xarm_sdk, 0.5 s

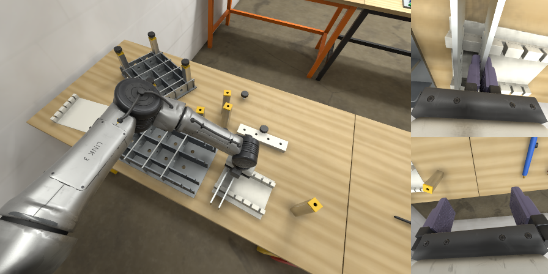R 480 -450 310, 0 0 -100, 0 -100 0, 94. L 477 2 48, 1 0 -100, -12 -99 0, 5. Base. Head 23 60. Camera 221 26 705, 46 19 -87, 39 -92 0
right.set_servo_cartesian([480.3, -449.8, 309.9, 179.9, 0.0, 0.1])
right.set_gripper_position(850)
left.set_servo_cartesian([477.0, 1.9, 47.9, 179.9, -0.4, -6.8])
left.set_gripper_position(44)
base.move(0.0, 0.0, 0.0)
head.move(23.0, 60.2)

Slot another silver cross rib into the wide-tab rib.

right.set_servo_cartesian([480.2, -449.8, 310.2, 180.0, 0.0, 0.1])
left.set_servo_cartesian([477.6, 6.3, 87.6, 179.9, -0.4, -6.8])
left.set_gripper_position(0)
